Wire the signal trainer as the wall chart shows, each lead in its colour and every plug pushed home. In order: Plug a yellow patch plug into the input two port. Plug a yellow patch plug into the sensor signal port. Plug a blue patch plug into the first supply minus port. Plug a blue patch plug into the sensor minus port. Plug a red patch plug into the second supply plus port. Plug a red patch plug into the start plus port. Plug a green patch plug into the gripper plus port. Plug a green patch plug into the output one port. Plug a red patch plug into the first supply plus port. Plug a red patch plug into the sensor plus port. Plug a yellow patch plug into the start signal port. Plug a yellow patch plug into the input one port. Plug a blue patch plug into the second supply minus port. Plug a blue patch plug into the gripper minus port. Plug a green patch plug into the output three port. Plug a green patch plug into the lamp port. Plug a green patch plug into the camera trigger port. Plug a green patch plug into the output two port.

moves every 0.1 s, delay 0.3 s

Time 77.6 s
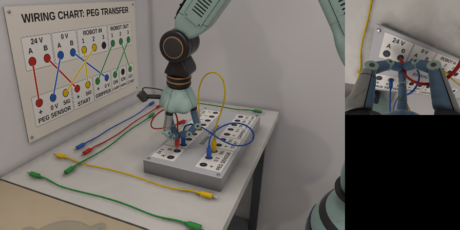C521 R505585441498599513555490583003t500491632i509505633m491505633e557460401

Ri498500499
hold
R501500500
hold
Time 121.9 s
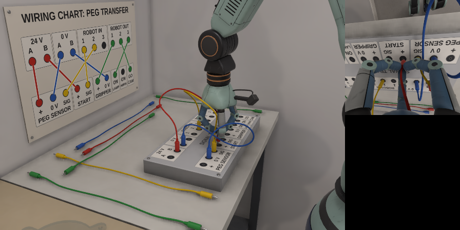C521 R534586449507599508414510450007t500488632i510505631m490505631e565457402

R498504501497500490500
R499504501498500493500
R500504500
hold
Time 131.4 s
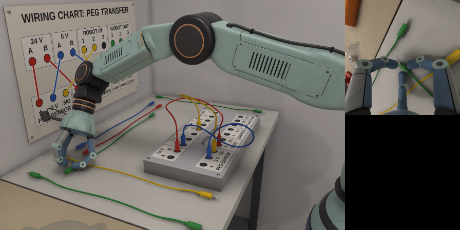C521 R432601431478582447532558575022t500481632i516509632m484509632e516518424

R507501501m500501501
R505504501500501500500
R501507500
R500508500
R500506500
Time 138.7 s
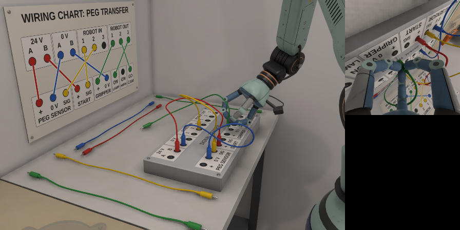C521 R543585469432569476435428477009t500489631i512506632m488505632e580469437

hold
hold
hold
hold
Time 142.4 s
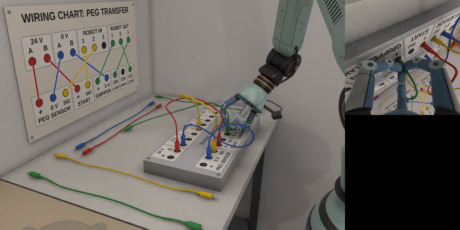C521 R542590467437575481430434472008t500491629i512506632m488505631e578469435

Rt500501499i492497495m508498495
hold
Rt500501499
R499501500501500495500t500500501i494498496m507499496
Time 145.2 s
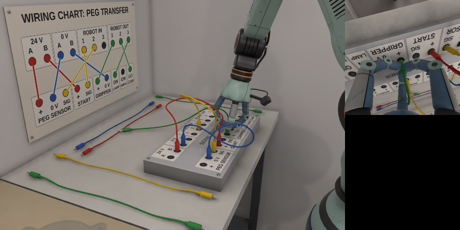C521 R542590467479597492410478464007t500487632i510505631m490505631e569462420

R499508499
R499507499
Ri484491488m515491488
hold
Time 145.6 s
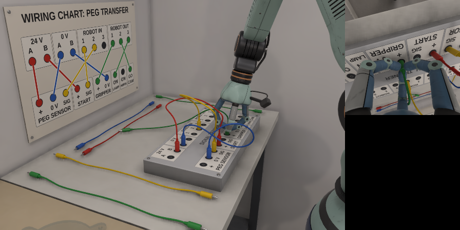C521 R542592467479597492410478464007t500488631i510506631m490506631e569463421

Rt500513492i484490487m516491488
hold
R499504499
R499500499m516490487
R499499499t500510494i487492490m513492490
R499498500t500501497i497498496m503498496
R499491500t500492501i506504501m493504501
R499480500t500496500i504503501m496503501
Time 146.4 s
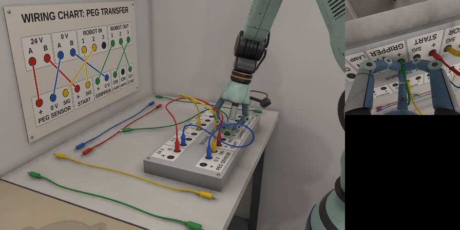C521 R542592467479598492409478464007t500488632i510506631m490506631e569463420

R500466499t500487502i514509502m486509502
R501455499t500490502i511507505m489507505
R500445500t500488500i511507501m489507501
R499438501t500489505i516509512m483510512
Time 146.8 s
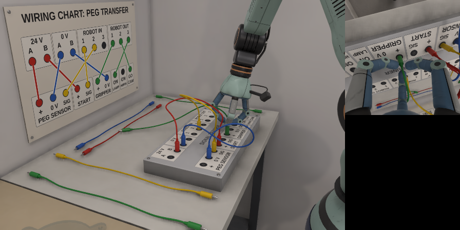C521 R542585467479597492410478464017t500482632i514508632m486508632e570461418

R497440502497510500500t500483512i514508510
R493446504494524501500t500488510i508504506m492504506
R484457510492532501500i503502502m498501502
R473465516490536502500t500501500i498499497m502499497
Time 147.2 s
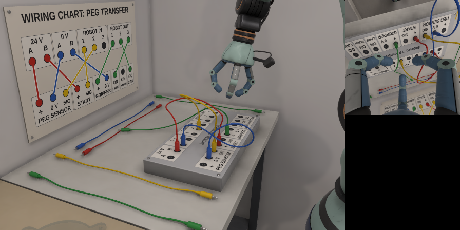C521 R541561467479597492409477466053t500467636i531518640m469518640e575454404

R464479520489536502500t500507493i496498494m504498494
R459491523489536502500t500508490i494496491m506496491
R457501525489536502500t500512489i490494491m510494491
R457506525489536502500t500507497i497498500m503498500
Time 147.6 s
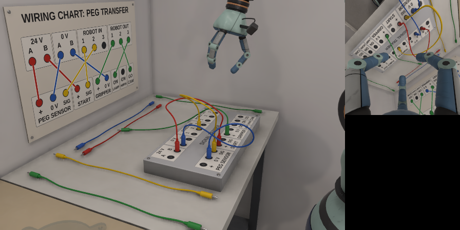C521 R533543472474596492404475516065t500459644i535520643m465520643e577453399

R457508525488536503500t500495504i501501501m499501501
R457508525487536503500t500499501i492496498m508496498
R458508524487535502500t500505496i492496496m508496496
R457509524487535503500t500511495i493496497m507496497
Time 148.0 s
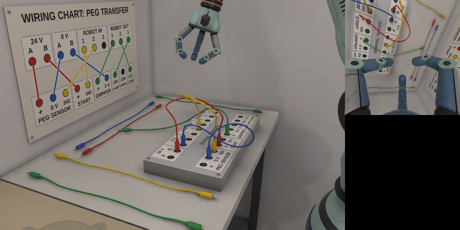C521 R511543484467594492433483573047t500469636i528516636m472516636e568460414

R457513523486534503500t500509497i494496499m506496499
R459518522485534503500
R462525518484534503500t500505498i497498498m503498498
R464532514483534502500t500501500i499499500m501500500
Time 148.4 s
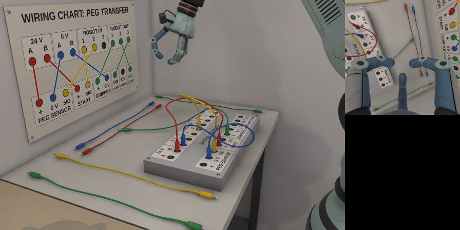C521 R495546493462592492474498597033t500475633i521512633m479512633e561467424

R469538509483533502500t500501499i496498498m504498498
R474544504482533502500t500505497i490494494m510494494
R479546500481533502500t500500501i499500500m501499500
R482548498481533502500t500501502i503502502m497501502
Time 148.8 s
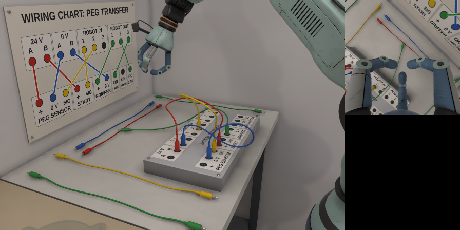C521 R479557500456589490524523594024t500479632i517510632m483510632e553480435

R484548497481532501500
R485548497480531501500m497502502
R486544497481526501500
R488538497485521500500
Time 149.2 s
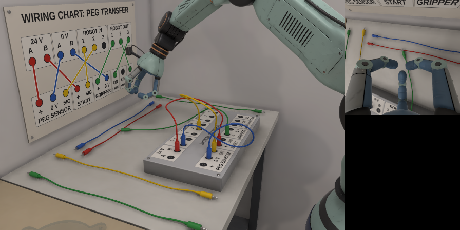C521 R469577500449585488564546561019t500481633i515509632m485508632e547490440

R491528498491513500500
R494519498
R497511499
R499506499
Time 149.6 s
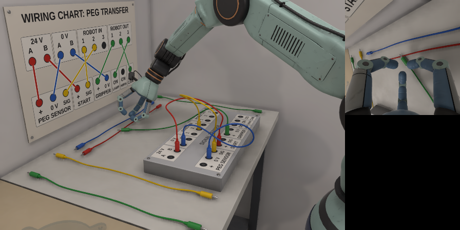C521 R463595498445582486580557521021t500481633i516510632m484509633e542501445

R499502500
hold
R500500500
hold
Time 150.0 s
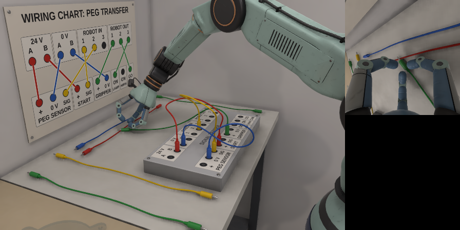C521 R462599498444582486580557519021t500481633i516510632m484509633e541504446

hold
R499503495
R498506492
R499509494
R500511498
R500510500
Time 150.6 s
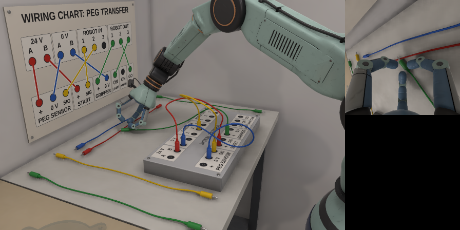C521 R462600497444582486580557520021t500481633i516510632m484509633e540504446

R500507500
R500505500
hold
Rt500506500i496498501m504499501
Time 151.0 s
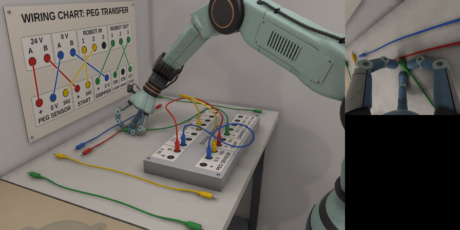C521 R461603496444582486580557520021t500481633i516509632m484509632e539506446

hold
Ri496499500m505499500
Ri495498500m505499500
Rt500502498i497499498m503500498
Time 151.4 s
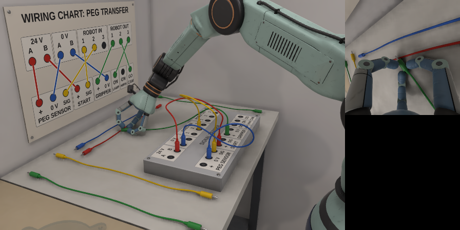C521 R462604496445582486580557520017t500484633i515507633m485507632e539506446

Rt500503498i496498497m504499497
R500501500
R500497500i496499497
R501490500i495498496m504499497
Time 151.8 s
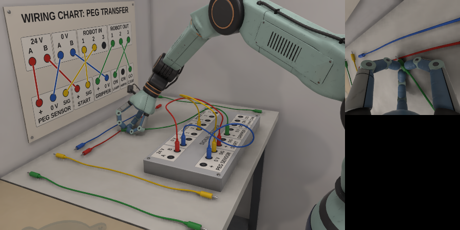C521 R461604496444582486580557520011t500487632i513506633m488505632e539506446

R505483501i494498496m505499497
R507479502t500502499i493497495m506498496
R507477502m507498496
R504481501t500502499i492497494m508498495
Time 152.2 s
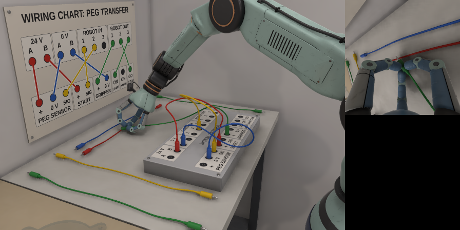C521 R462600496444582486580557520009t500489631i512506632m488505632e540503445

R502491500t500502499i491497494
Rt500502499i490496493m509498494
Rt500502499i489496493m510497494
Ri489496492m510497493
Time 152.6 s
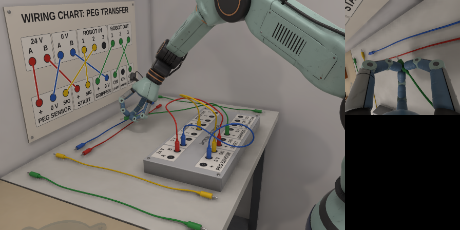C521 R464592496444582486580557520008t500490630i512505632m488505631e542498444

hold
hold
hold
R500489500500501498500t500501500i490497493m510499494
